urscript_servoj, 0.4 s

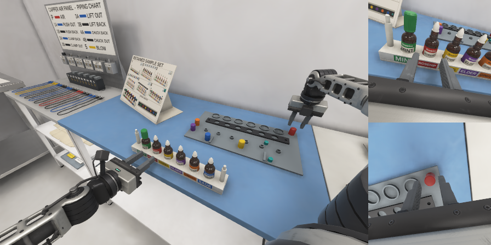R joints 90 92 -93 52 -92 79 27, 279 -754 65, 7 -16 -99, -92 -40 0, 34. L joints 58 21 -87 92 -11 -8 -108, 481 -143 46, 42 -89 -18, -90 -43 0, 41. Torso joints 389. Base. Camera 113 -50 422, 69 -47 -55, -57 -82 0
servoj([1.5659, 1.6138, -1.6180, 0.9130, -1.6138, 1.3737, 0.4714]) # right
rq_move(176) # right
servoj([1.0117, 0.3595, -1.5261, 1.6031, -0.1953, -0.1430, -1.8863]) # left
rq_move(161) # left
set_torso([0.389])
set_base([0.000, 0.000, 0.0000])

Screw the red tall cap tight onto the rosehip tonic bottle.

servoj([1.5268, 1.6097, -1.6536, 0.9117, -1.5676, 1.3156, 0.4757]) # right
set_base([0.000, 0.000, 0.0001])
